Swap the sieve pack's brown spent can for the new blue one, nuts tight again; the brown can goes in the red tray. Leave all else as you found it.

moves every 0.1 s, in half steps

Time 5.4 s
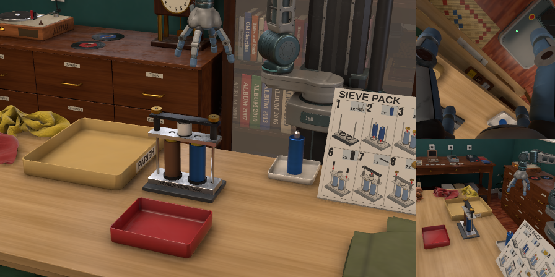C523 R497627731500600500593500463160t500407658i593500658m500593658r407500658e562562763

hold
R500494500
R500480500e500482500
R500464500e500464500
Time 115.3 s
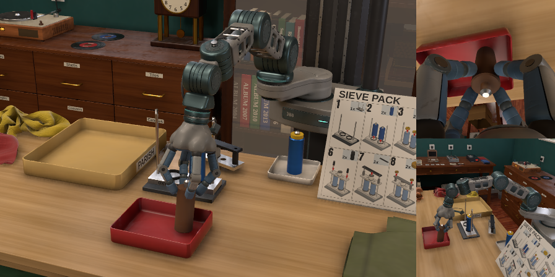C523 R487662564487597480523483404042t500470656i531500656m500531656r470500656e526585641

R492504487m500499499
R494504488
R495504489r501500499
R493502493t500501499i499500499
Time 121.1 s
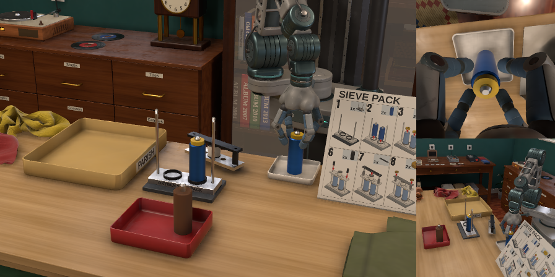C523 R563662641500600500532500405051t500465657i535500657m500535657r465500657e548550694

Rt500503499i494500498m500494498r506500498
Rt500512495i480500492m500480492r519500492
Rt500523489i466500481m500466481r534500481
R500496500t500529485i457500473m500458473r542500473
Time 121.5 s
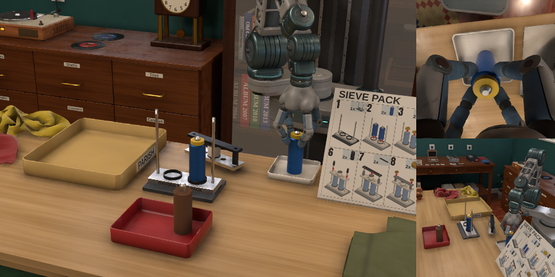C523 R563662641500600500532500405038t500471656i529500656m500528656r472500656e548550694

R500484500t500528485
R497466500r541500473
R489440502
R476418503500498500500
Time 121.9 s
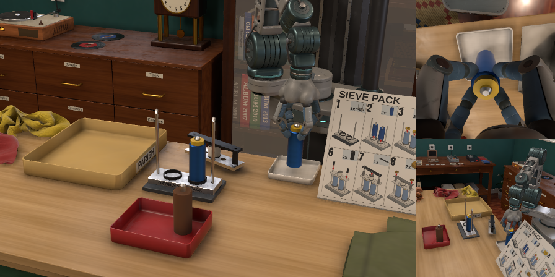C523 R562655642500600500532500405037t500472656i528500656m500528656r473500656e547549700

R442420506500496500500
R407434511
R386452513500498500500
R380464511500496500500
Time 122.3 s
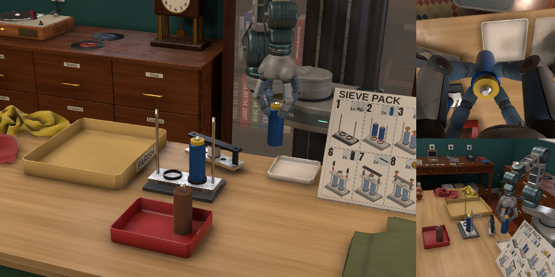C523 R544640644501600499534499406037t500472656i528500656m500528656r473500656e544549711

R376472506502496501500
R376474499
R376472489500498503500
R377470480500496503500
